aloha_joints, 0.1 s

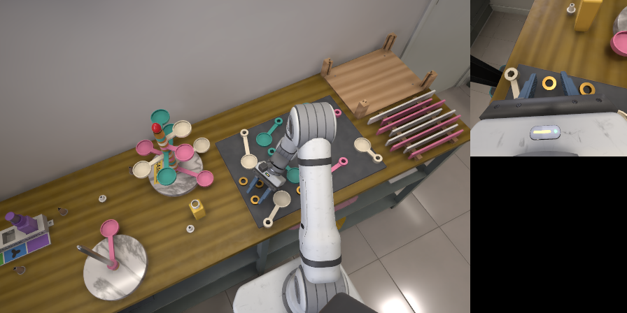R joints 21 47 116 41 56 15, 443 -14 62, -22 67 -71, 95 32 1, 48. Torso joints 611. Base. Camera 33 199 1193, 46 -17 -87, -42 -91 -5
[0.360, 0.829, 2.023, 0.718, 0.985, 0.259, 0.44, 0.611, 0.000, 0.000, 0.000]

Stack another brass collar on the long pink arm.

[0.361, 0.837, 2.021, 0.720, 0.980, 0.254, 0.44, 0.611, 0.000, 0.000, 0.000]
